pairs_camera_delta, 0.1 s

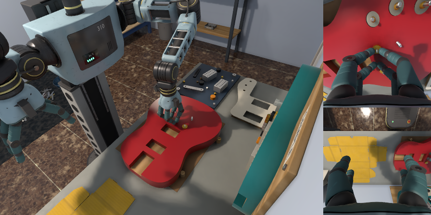R -279 61 482, 7 70 71, 60 -60 53, 112, tips 19 -66 131, 19 66 131, -19 66 131, -19 -66 131. L 42 44 830, 13 74 66, 79 -47 39, 7, tips 19 11 132, 19 -12 132, -19 -7 131, -19 7 131. Base. Camera 684, -7 -71 -71

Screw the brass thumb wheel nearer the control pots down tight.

R: position x=+1 y=+0 z=+0 rotation rx=+0.1 ry=+0.0 rz=+0.0 thumb thumb_x=+0 thumb_y=+0 thumb_z=+0 index index_x=+0 index_y=+0 index_z=+0 middle middle_x=+0 middle_y=+0 middle_z=+0 ring ring_x=+0 ring_y=+0 ring_z=+0 | L: position x=-8 y=+7 z=+2 rotation rx=+2.1 ry=+21.4 rz=+21.5 grip=-7 thumb thumb_x=+0 thumb_y=-6 thumb_z=-1 index index_x=+0 index_y=+7 index_z=-1 middle middle_x=+0 middle_y=+3 middle_z=+0 ring ring_x=+0 ring_y=-3 ring_z=+0 | base forward=+0 left=+0 turn_left=+0.0
